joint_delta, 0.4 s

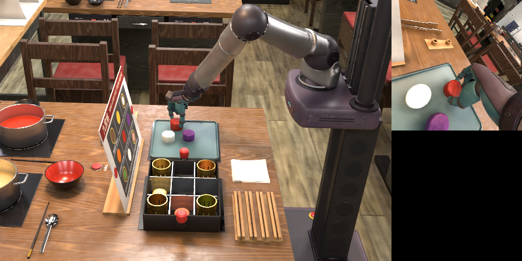R joints -34 63 -40 109 3 2 69, 529 -81 41, 0 0 -100, 58 -82 0, 29, tips 15 16 125, 15 75 126, 6 44 74, -10 40 66, -22 39 60. Torso joints 699. Base. Camera 473 1589 1060, -1 -84 -54, -100 -1 3

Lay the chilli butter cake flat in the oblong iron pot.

R492464488513491519488485t500504499i500494499m500500497r500501496l501500497
